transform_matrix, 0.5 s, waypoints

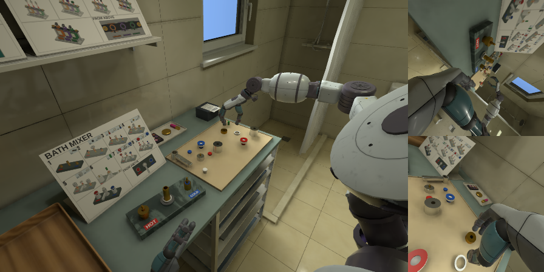R 831 -499 888, 0 1 -100, 85 53 0, 51, tips 22 22 153, 34 93 155, 9 94 154. L 503 178 973, 7 -85 52, -45 44 78, 119, tips 21 14 152, 30 -130 154, 6 -130 154. Base. Camera 236 388 1504, 56 -61 -56, -75 -67 -1
right matrix: -0.533 0.846 -0.002 0.831 0.846 0.533 0.006 -0.499 0.006 0.001 -1.000 0.888; gripper: 0.051; thumb: 0.022 0.022 0.153; index: 0.034 0.093 0.155; middle: 0.009 0.094 0.154
left matrix: 0.892 -0.445 0.072 0.503 0.289 0.442 -0.849 0.178 0.346 0.778 0.523 0.973; gripper: 0.119; thumb: 0.021 0.014 0.152; index: 0.030 -0.130 0.154; middle: 0.006 -0.130 0.154
base: 0.000 0.000 0.000

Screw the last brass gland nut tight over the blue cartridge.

right matrix: -0.531 0.847 -0.003 0.860 0.847 0.531 0.004 -0.482 0.005 0.000 -1.000 0.840; gripper: 0.050; thumb: 0.022 0.023 0.153; index: 0.034 0.092 0.155; middle: 0.009 0.093 0.154
left matrix: 0.893 -0.445 0.072 0.503 0.289 0.443 -0.849 0.178 0.346 0.778 0.524 0.972
